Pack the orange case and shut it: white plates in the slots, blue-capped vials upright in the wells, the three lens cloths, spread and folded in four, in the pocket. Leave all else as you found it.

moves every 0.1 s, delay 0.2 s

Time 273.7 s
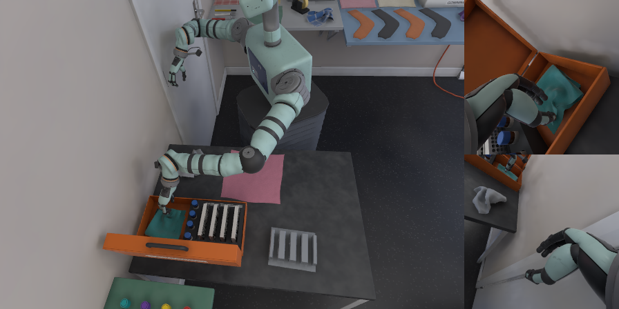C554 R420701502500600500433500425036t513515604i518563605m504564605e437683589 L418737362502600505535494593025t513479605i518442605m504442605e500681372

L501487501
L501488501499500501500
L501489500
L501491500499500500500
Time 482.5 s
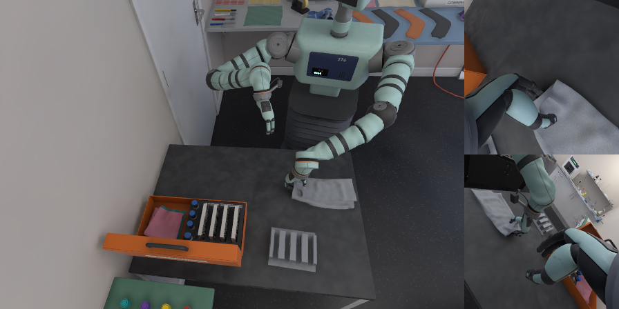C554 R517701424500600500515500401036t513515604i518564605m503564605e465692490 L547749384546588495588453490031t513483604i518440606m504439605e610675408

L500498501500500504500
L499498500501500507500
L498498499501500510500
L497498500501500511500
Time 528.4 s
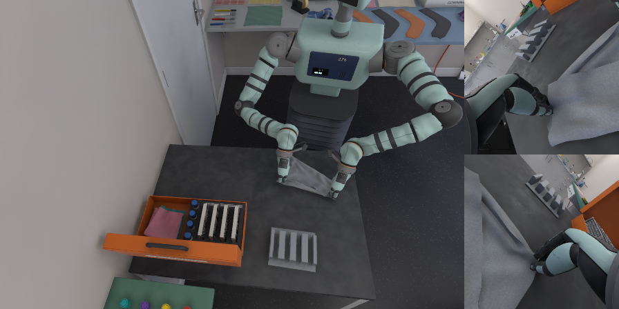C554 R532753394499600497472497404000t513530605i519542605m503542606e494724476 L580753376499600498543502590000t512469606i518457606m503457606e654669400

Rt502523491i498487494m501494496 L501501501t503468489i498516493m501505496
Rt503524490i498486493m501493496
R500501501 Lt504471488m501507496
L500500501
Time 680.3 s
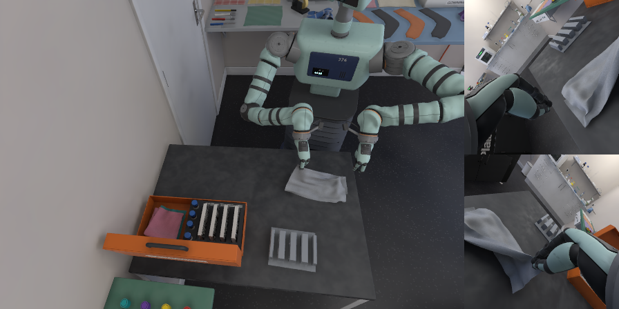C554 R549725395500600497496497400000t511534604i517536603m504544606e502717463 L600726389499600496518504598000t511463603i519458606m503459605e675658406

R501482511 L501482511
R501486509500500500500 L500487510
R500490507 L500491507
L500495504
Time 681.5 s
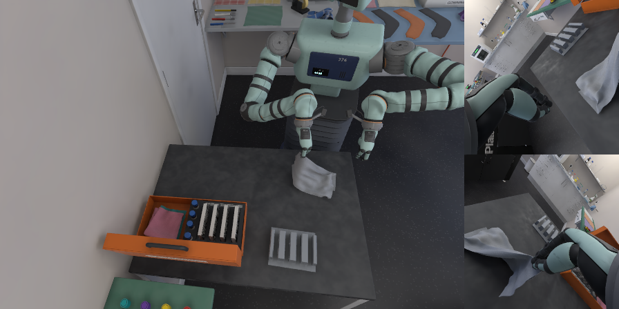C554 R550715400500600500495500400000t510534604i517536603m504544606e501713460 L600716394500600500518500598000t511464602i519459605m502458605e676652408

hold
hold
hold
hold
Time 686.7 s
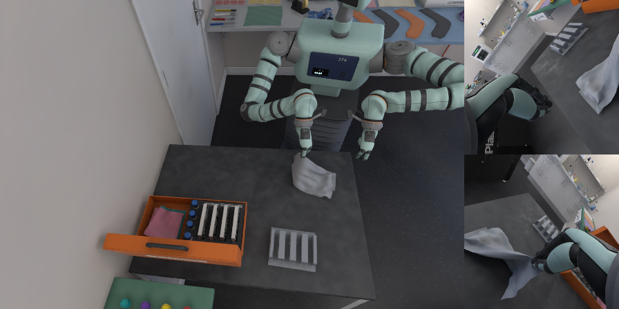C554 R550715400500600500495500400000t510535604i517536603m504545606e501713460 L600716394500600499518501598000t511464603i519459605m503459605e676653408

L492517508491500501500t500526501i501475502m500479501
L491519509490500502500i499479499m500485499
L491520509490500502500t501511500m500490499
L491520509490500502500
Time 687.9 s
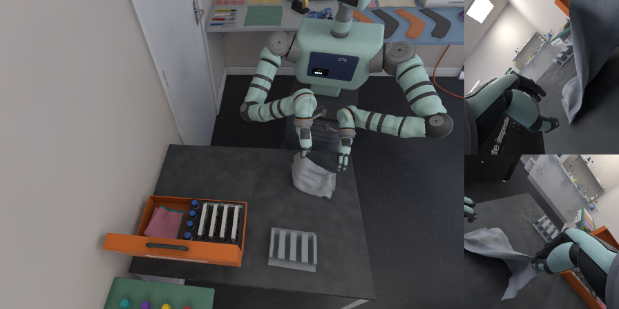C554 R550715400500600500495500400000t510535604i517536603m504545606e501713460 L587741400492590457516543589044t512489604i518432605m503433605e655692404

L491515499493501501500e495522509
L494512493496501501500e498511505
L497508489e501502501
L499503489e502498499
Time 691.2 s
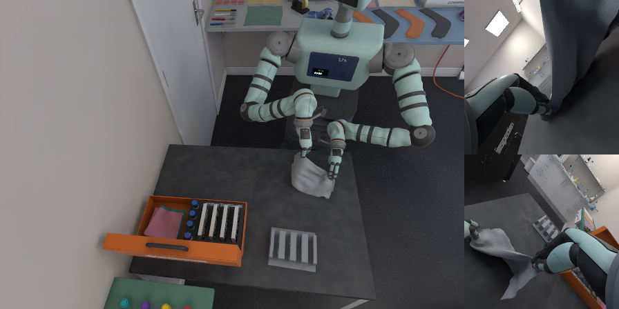C554 R550715400500600500495500400000t510535604i517536603m504545606e501713459 L582750395490584447515554583000t513468606i518455606m503457607e655704408

Lt502472490i498514494m501507496
Lt503468488i498516493m501508496
L501499502
L501500502e503506504
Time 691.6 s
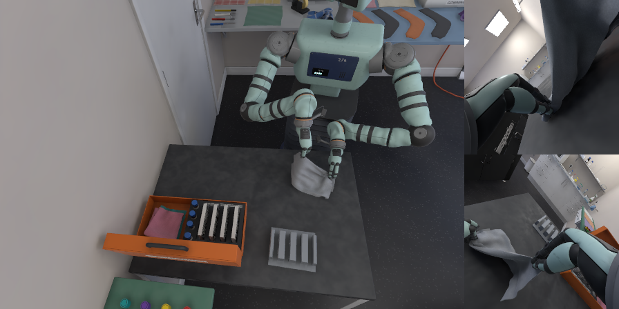C554 R550715400500600500495500400000t510535604i517536603m504545606e501713459 L582750395490584447515554583000t513468606i518457606m504458606e655704408

L500500502t502470488e504508505
L500500502e502506504
L501500502e502505504
L501500502e502506504
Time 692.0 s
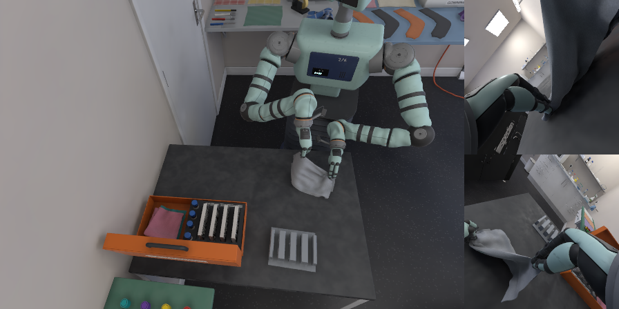C554 R550715400500600500495500400000t510535604i517536603m504545606e501713460 L582751395490584447515554583000t513467606i518456606m504458606e656706410

L500500502e502506504
L500500502e502506504
Le502505504
L500500502
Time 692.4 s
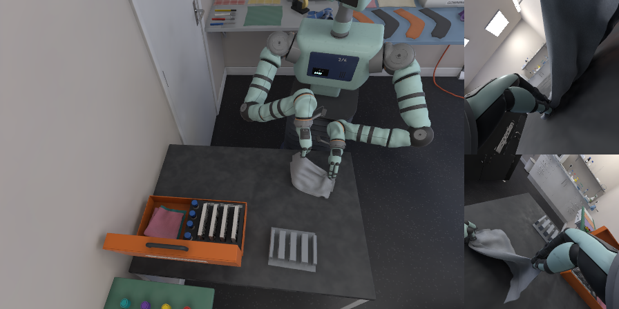C554 R550715400500600500495500400000t510535604i517536603m504545606e501713460 L583752396490584447515554583000t513467606i518456606m504458606e658710412

L501500503e502505504
Le503507505
L500499502
L500500502
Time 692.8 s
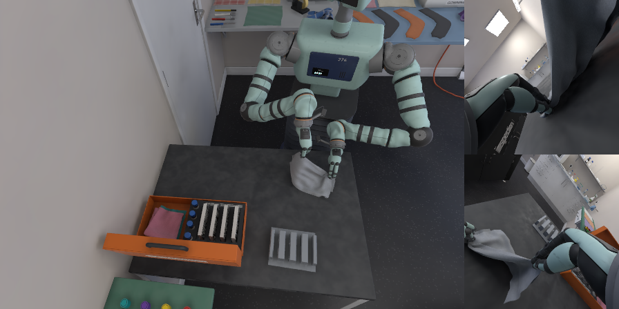C554 R550715400500600500495500400000t510535604i517536603m504545606e501713460 L583752396490584447515554583000t513467606i518456606m504458606e659712414

Le501503503
hold
hold
hold
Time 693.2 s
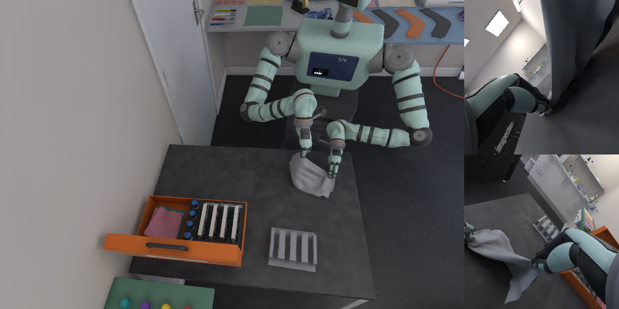C554 R550715400500600500495500400000t510535604i517536603m504545606e501713460 L583752397490584447515554583000t513467606i518456606m504458606e660714415

hold
hold
hold
hold
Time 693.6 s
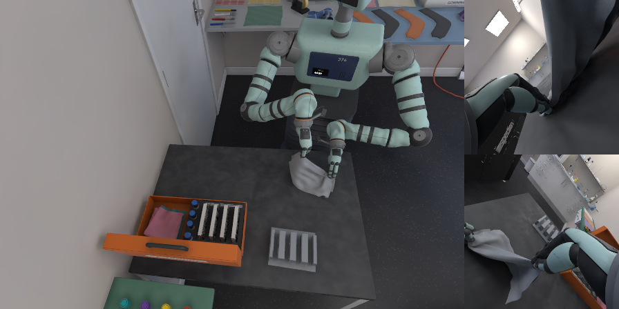C554 R550715400500600500495500400000t510535604i517536603m504545606e501713460 L583752397490584447515554583000t513467606i518456606m504458606e660714415

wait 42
Rt505520491
hold
hold
hold
hold
hold
hold
hold
hold
hold
hold
hold
hold
hold
hold
hold
hold
hold
hold
hold
hold
hold
L501494501501500500500
L503489500503500499500
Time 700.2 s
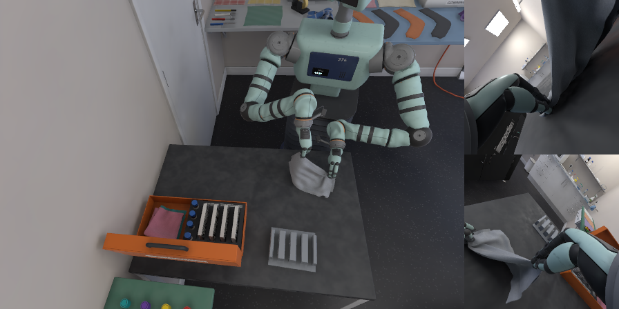C554 R550715400500600500495500400000t510535604i517536603m504545607e501713460 L583752397490584447515554583000t513467606i518456606m504458606e660714415

L506485499506500499500
L510482499507500499500
L512481499508500498500e512484493
L512481498508500498500e512482493
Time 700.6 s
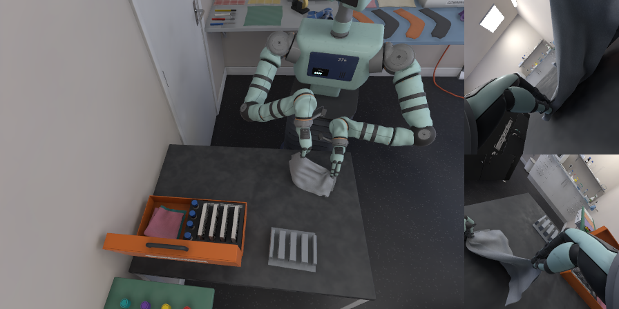C554 R550715400500600500495500400000t510535604i517536603m504545607e501713460 L585747396491588453516547587000t513467606i518456606m504458606e664711414

L511480498508500498500e512483495
L511480498508500499500e512483496
L510480498508499499500e510483495
L509480499509499498500
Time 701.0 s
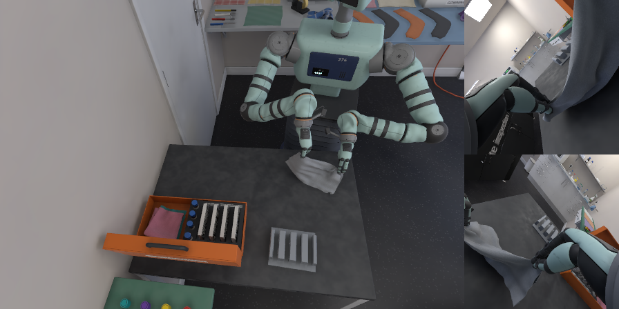C554 R550715400500600500495500400000t510535604i517536603m504545607e501713460 L591739395493593465517536592000t513467606i518456606m504458606e669703412

L508479499509500498500
L507478499509500498500
L506478499509500498500
L506478499509500498500
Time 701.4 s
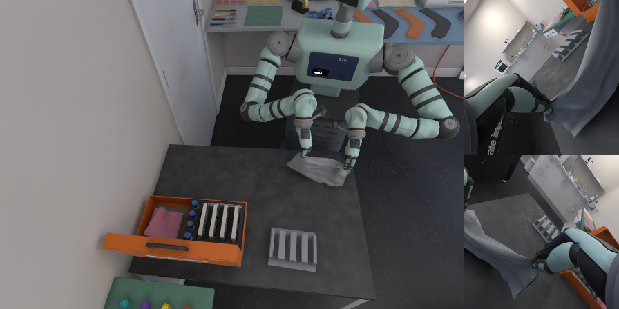C554 R550715400500600500495500400000t510535604i517536603m504545607e501713460 L594731395496597478517522596000t513467606i518456606m504458606e673695410

L504478500509500498500
L503478500508500498500
L502480500507500499500
L502482500507500499500
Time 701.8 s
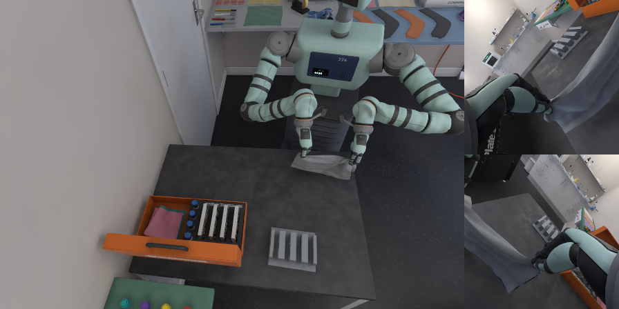C554 R550715400500600500495500400000t510535604i517536603m504545607e501713460 L597722394499600491518509598000t513467606i518456606m504458606e675686407

L502486500506500499500
L501490500504500499500
L500494501
hold
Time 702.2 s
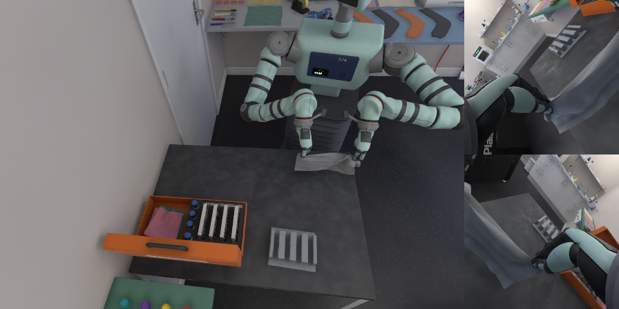C554 R550715400500600500495500400000t510535604i517536603m504545607e501713460 L597716394500600500518500598000t513467606i518456606m504458606e675680407

hold
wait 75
R502500502 L502500502
R505503503 L505503503
R508505503 L508505503
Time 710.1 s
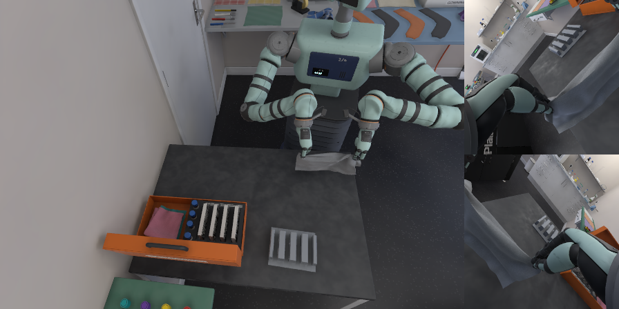C554 R550715400500600500495500400000t510535604i517536603m504545607e501713460 L598716394500600500518500598000t513467606i518456606m504458606e676680407

R510507503 L509507504
R510508504 L510508504
R510508504 L510508504
R510508504 L510508503
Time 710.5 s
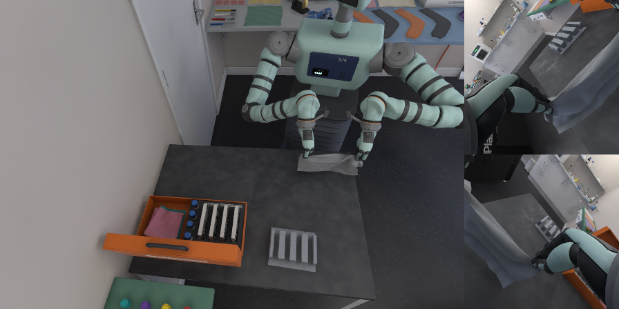C554 R554719401500600500495500400000t510535604i517536603m504545607e504715460 L601719395500600500518500598000t513467606i518456606m504458606e680682409

R510508503 L509508502
R509508502 L509508502
R508509501 L509509502
R508509499 L508510499
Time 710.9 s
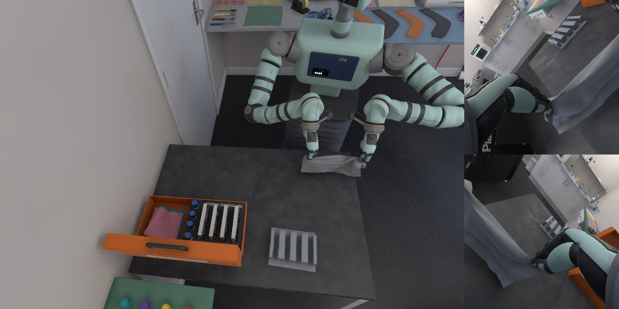C554 R558722401500600500495500400000t510535604i517536603m504545607e506717460 L605723396500600500518500598000t513467606i518456606m504458606e684684411

R506509497 L506509496
R503509494 L503508493
R501508491 L501508491
R499507490 L499507490
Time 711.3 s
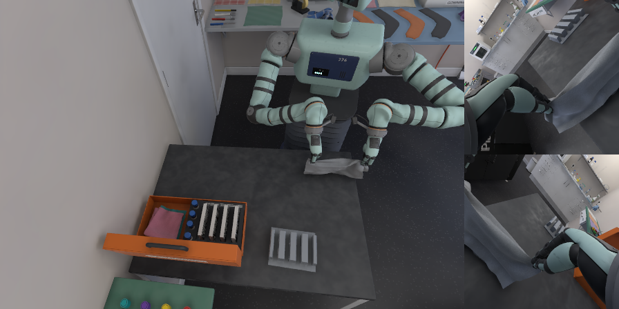C554 R561728400500600500495500400000t510535604i517536603m504545607e508719461 L609728394500600500518500598000t513467606i518456606m504458606e688687415

R498506490 L498506490
R498506490500500499500 L499506490500500500500
R499506490501500499500 L499506490
R499505491 L498505491501500500500
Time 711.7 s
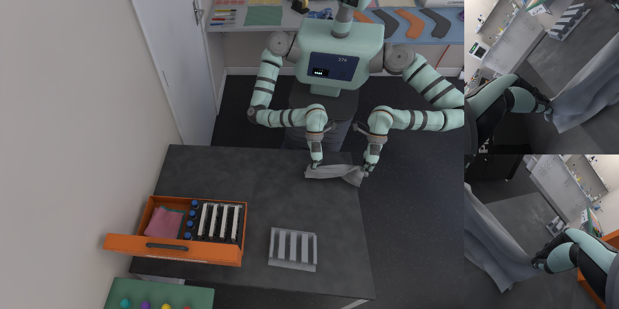C554 R561731395500600500495500400000t510535604i517536603m504545607e508718460 L609732389500600500518500598000t513467606i518456606m504458606e688689415

R498504492 L499504492
R498503494500500500500 L499503494
R499501497 L499501497
hold
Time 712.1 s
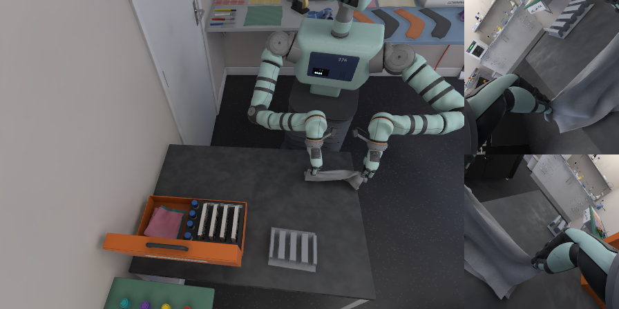C554 R561734390501600502495502400000t510535604i517536603m504545607e509717459 L608735385500600502518498598000t513467606i518456606m504458606e687691415

R500499501 L499499501
hold
hold
hold
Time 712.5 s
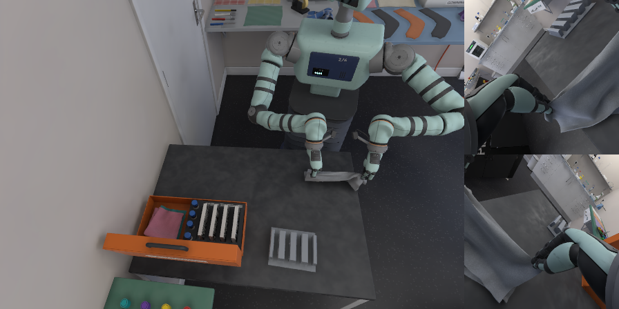C554 R561735390500600502495502400000t510535604i517536603m504545607e509717459 L608736384500600501518499598000t513467606i518456606m504458606e687691415

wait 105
R499498498 L499498498
R499499494 L499498494
R498500490501500500500 L499499490501500500500
R498500488 L498500487
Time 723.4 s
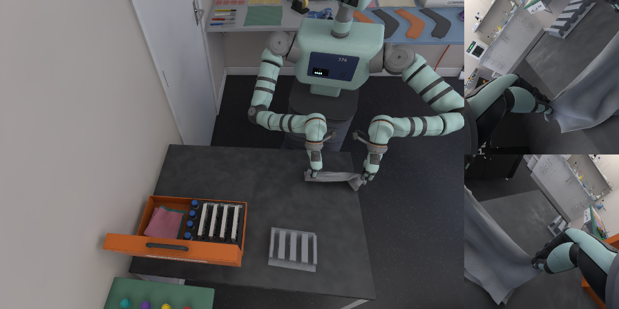C554 R561735388500600502495502400000t510535604i517536603m504545607e509716458 L608736383500600501518499598000t513467606i518456606m504458606e687691415

R498499486 L498500486
R498499486500500500500 L498499486500500500500
R497500487 L498499486501500500500
R497500487501500500500 L498500486
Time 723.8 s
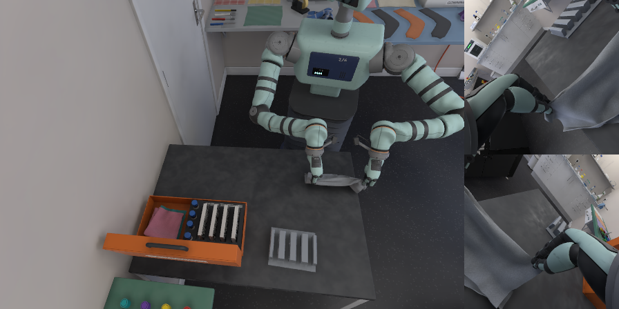C554 R560736382500600504495504400000t510535604i517536603m504545607e511713455 L607736376500600503518497598000t513467606i518456606m504458606e685691414

R498501486 L498501487501500499500
R498501486501500500500 L498501487501500499500
R498501488501500500500 L498501488501500500500
R498500491 L498500490
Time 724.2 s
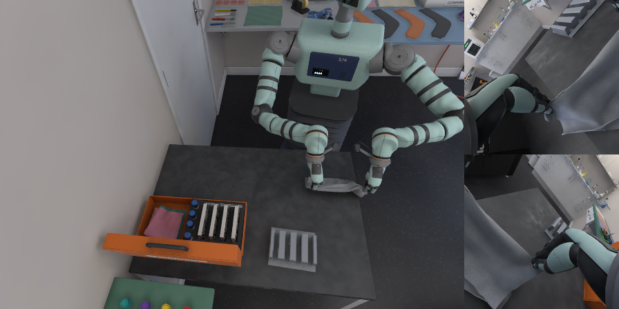C554 R559737375500600506495506400000t510535604i517536603m504545607e514710452 L607737370501600505518495598000t513467606i518456606m504458606e682692413

R499500494500500500500 L498500493500500500500
R499499496 L498500496
R499499498500500500500 L499499499500500500500
hold
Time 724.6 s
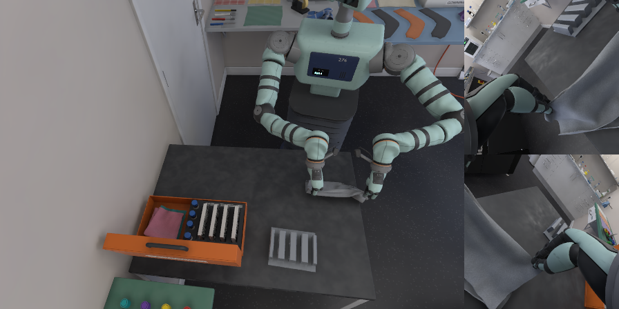C554 R559738371500600507495507400000t510535604i517536603m504545607e515708450 L606738366501600506518494598000t513467606i518456606m504458606e680692412

L500498501
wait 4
R499498502
hold
hold
R499500499 L499499499501500500500
R499501496501500500500 L499501496
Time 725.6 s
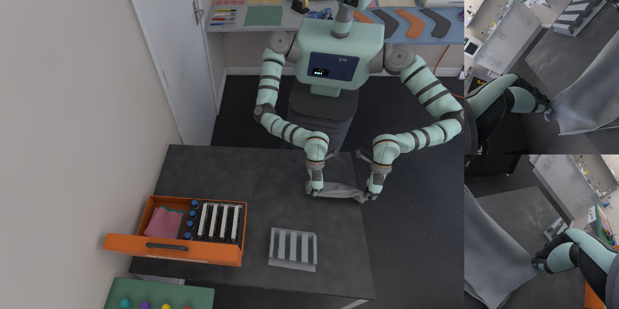C554 R558738371500600507495507400000t510535604i517536603m504545607e515708450 L606738366501600506518494598000t513467606i518456606m504458606e680692412

R498503493 L499503493
R498504492501500499500 L499504491501500499500
R498504491501500499500 L498504491
R498504491501500500500 L498504491501500500500
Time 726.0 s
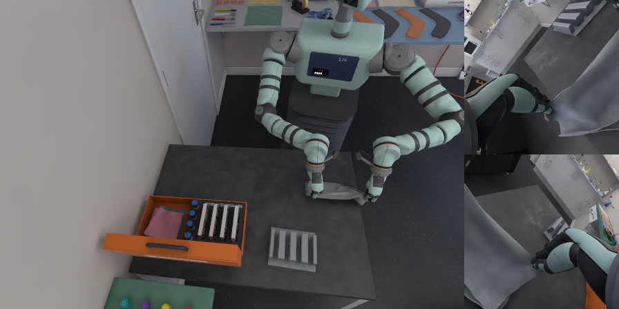C554 R558739369500600508495508400000t510535604i517536603m504545607e517706449 L606740363501600508518492598000t513467606i518456606m504458606e679693411

R499505491501500500500 L498505491502500500500
R499505491502500500500 L498505491
R498506491502500500500 L499505491501500500500
R498506492502500500500 L499506491502500500500
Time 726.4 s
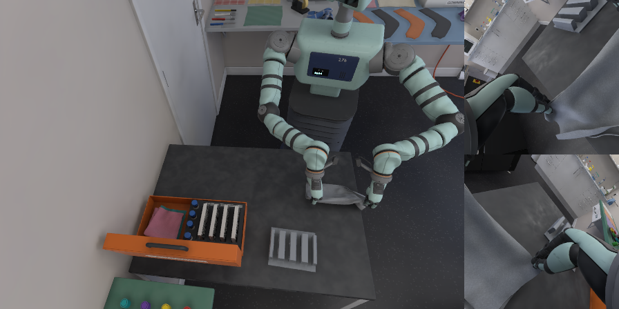C554 R557742364501599511495511401000t510535604i517536603m504545607e521703446 L605743358502599511518489598000t513467606i518456606m504458606e675694410

R499507492502500500500 L498507492502500499500
R499506492502500500500 L498507493502500499500
R498507493502500500500 L499506492503500500500
R499507493502500500500 L499506492503500500500
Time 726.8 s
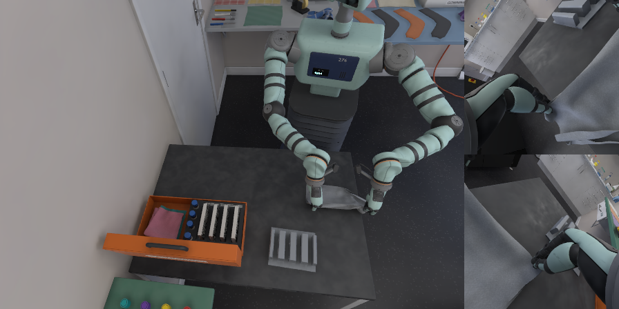C554 R557746359501599515495515401000t510535604i517536603m504545607e527699443 L605746354503599514518486597000t513467606i518456606m504458606e672695409

R500506494502500500500 L499506493502500499500
R499505496502500500500 L498505495502500499500
R498503498502500500500 L498503496
R497501500 L499501498501500500500
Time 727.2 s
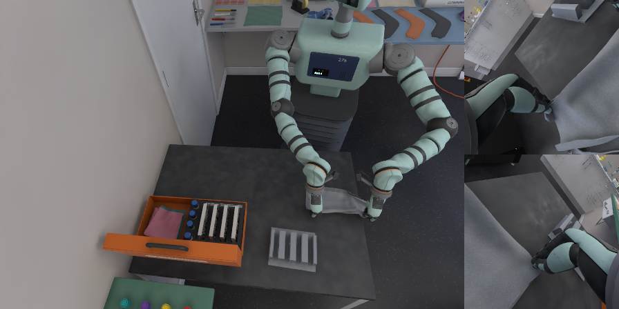C554 R557750356501598519495519402000t510535604i517536603m504545607e536692441 L605750350504598519518481597000t513467606i518456606m504458606e668696408

Re516487498 L500499500
hold
hold
hold
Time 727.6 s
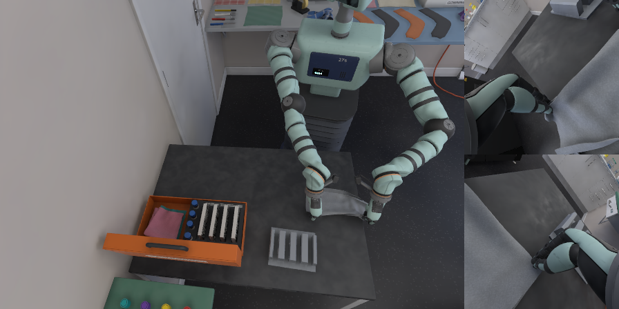C554 R556751354501598521495521402000t510535604i517536603m504545607e543687440 L604751349504598520518479596000t513467606i518456606m504458606e667697408

hold
R499497504
R500496504
hold
hold
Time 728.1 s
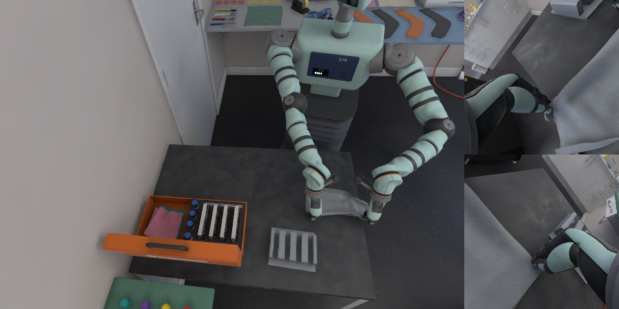C554 R556751354501598521495521402000t510536604i517536603m504545607e543686440 L604751349504598520518479596000t513467606i518456606m504458606e667697408

hold
Rt505517492i499493496m500492495 Lt502474490i498514494m500505497
R499497504t504505497i500504500m500500497 L499498501t500489496i499504498m500497499
R499496503t503490500i501515502m500510499 L499498501499500500500t499507499i500491500m500487500
R499497503499500500500t503485501i501520502m500511499e492503500 Lt500510499i500489500
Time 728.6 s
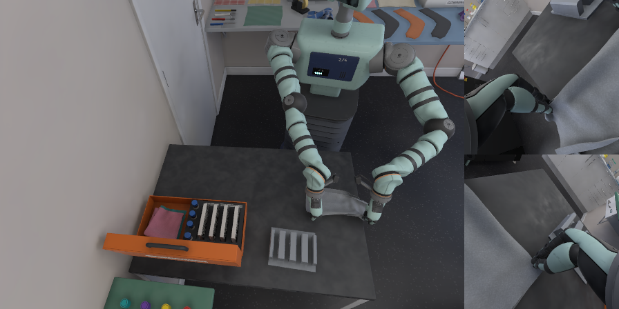C554 R557751354501598521495521402000t510536603i517537603m503546606e543687440 L604751349504598520518479596000t513466606i518455606m503457606e667697408

Rt503484502m500511500 L500497501t500515498i500484500m500486500
Rt501491501i500510501 L500497501499500500500t500511499i500492499m500493500
R499496504m500502500 L499497501t500505500m500497500
R499496504499500500500 Li500501499
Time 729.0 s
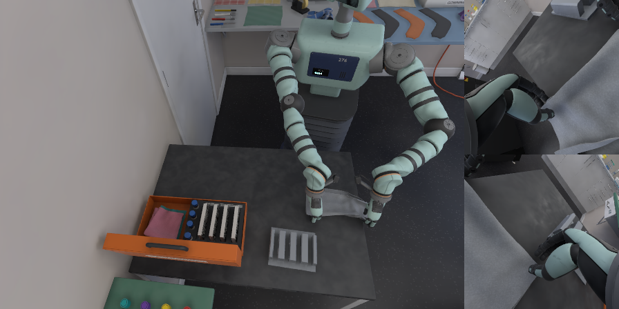C554 R557751354501598520495520402023t513522605i518556605m504557605e541687439 L604751349504598519518481597024t513478604i518441606m504442605e667697408

Li500501500
hold
hold
hold
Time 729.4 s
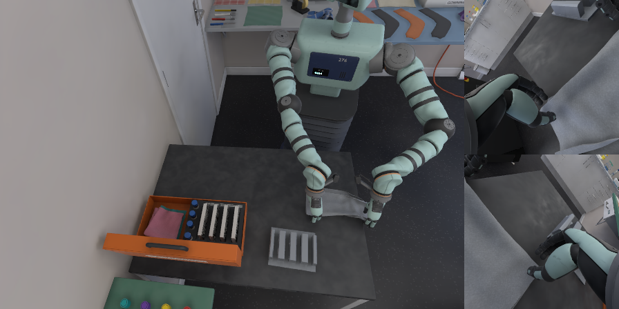C554 R556750354501598519495519402024t513521605i518557605m504558605e538688439 L604751349503598519518481597025t513479605i518442605m504442605e667697408

R500498504
R500497504 L500497501
R499492503498500500500 L500493501498500500500
R499486503495500500500 L500487501497500500500
R498480505494500500500 L499480502496500501500
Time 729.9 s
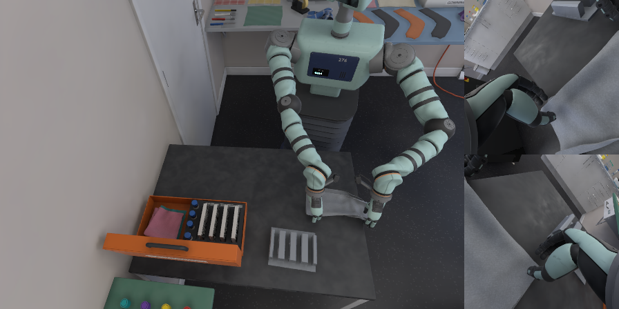C554 R557749354501598518495518402024t513521605i518557605m504558605e536689440 L604750349503598518518482597024t513479605i518442605m504442605e667696408

R497476507494500500500e469501504 L500475503496500501500
R496474509494500500500e471498503 L501474505496501501500
R497474511495500499500e475497503 L502474507496502501500
R497475511497500499500 L502475508497502500500
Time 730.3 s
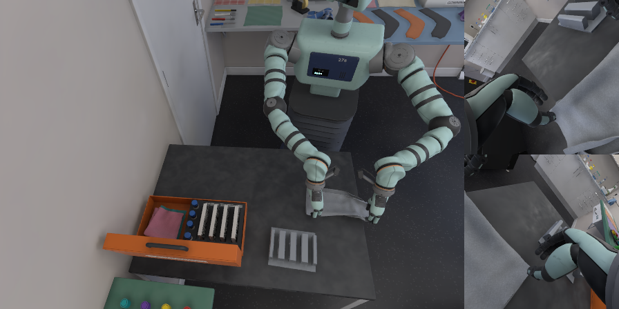C554 R556740356500600508495508400024t513521605i518557605m504558605e521691441 L605741349502599512518488598024t513479605i518442605m504442605e671693408

R496476511497500500500 L502475509497502500500
R494476512498499500500 L503476510497502501500
R493477514498499500500 L503477511497502501500
R493478515498499500500 L504478512497503500500
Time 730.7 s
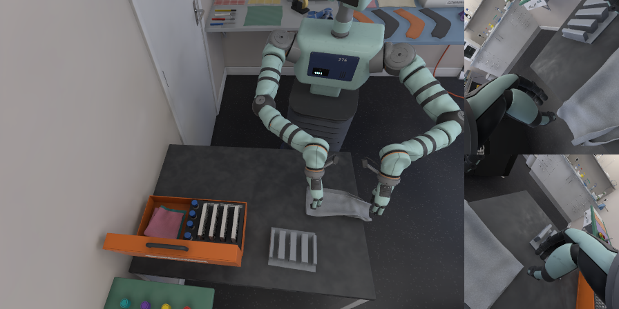C554 R554730360500600503495503400024t513521605i518557605m504558605e512689443 L606730352501600506522494597024t513479605i518442605m504442605e676688409

R493479516499498500500 L504479513497503500500
R494481514 L503481512498503501500
R494483512500499499500 L502483510498503501500
R495487509499499499500 L502487508
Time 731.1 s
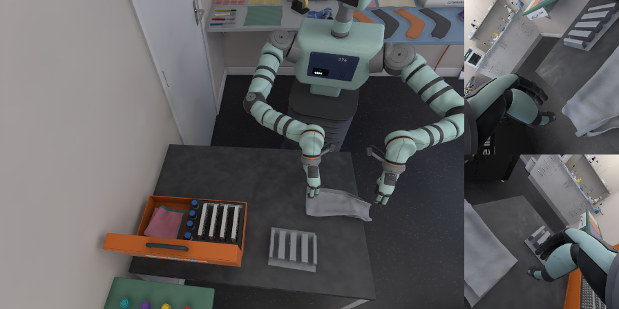C554 R551721366500600501497501400024t513521605i518557605m504558605e504688446 L608722357500600501526499597024t513479605i518442605m504442605e682684410

R497491507 L501491506499501500500
hold
R499497502
hold
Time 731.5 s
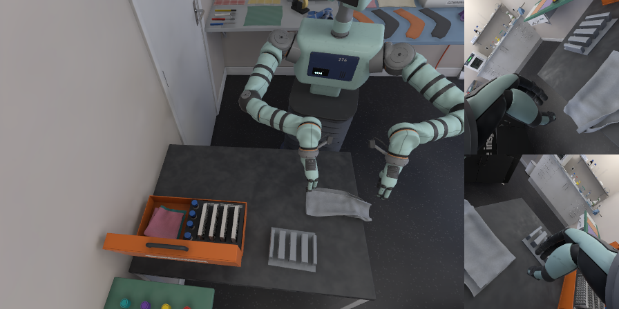C554 R550718369501600500498500400024t513521605i518557605m504558605e501687447 L608718359500600499528501596024t513479605i518442605m504442605e684682411

hold
L500498502
hold
R500499501
hold
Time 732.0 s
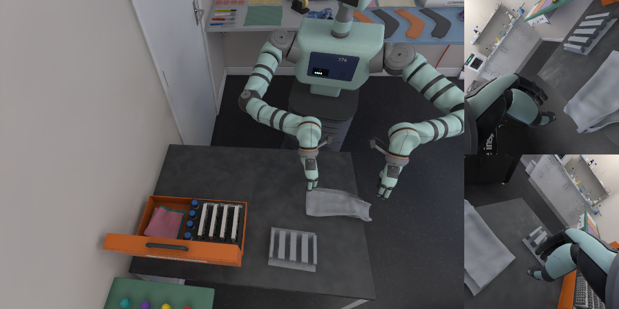C554 R550718369501600500498500400024t513521605i518557605m504558605e501687447 L609718359500600499528500596024t513479605i518442605m504442605e684682411

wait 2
B504501499
B515503496
B528506492
B535508490
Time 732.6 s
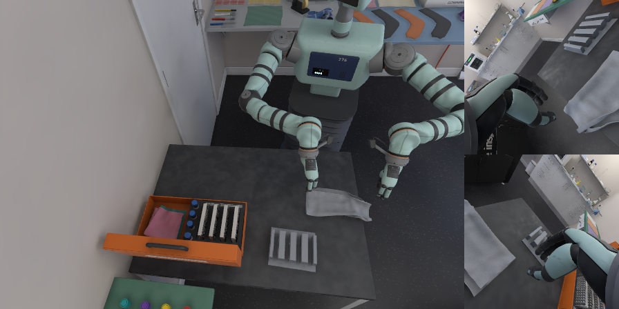C554 R550717368500600500498500400024t513521605i518557605m504558605e500687444 L608718359500600499528501596024t513479605i518442605m504442605e683682408

B534507491
B524505493
hold
hold
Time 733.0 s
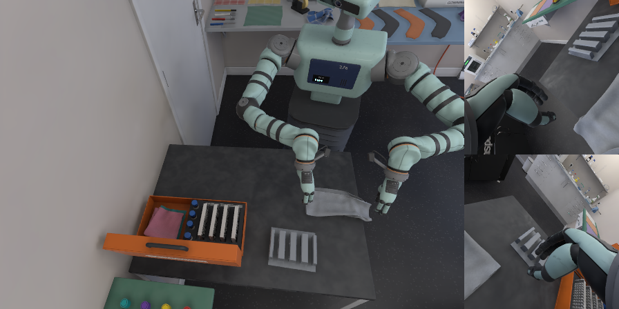C554 R544719352501600501495501400024t513521605i518557605m504558605e497687433 L602720341500600501531499595024t513479605i518442605m504442605e678682392

hold
hold
hold
hold
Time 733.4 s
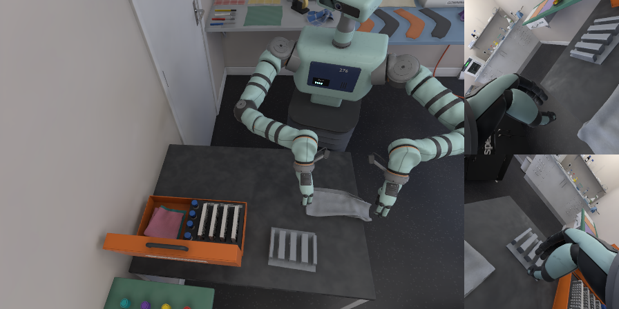C554 R544716355500600499495499400024t513521605i518557605m504558605e497687433 L602717344500600499531501595024t513479605i518442605m504442605e679682392

R499500499
hold
hold
hold
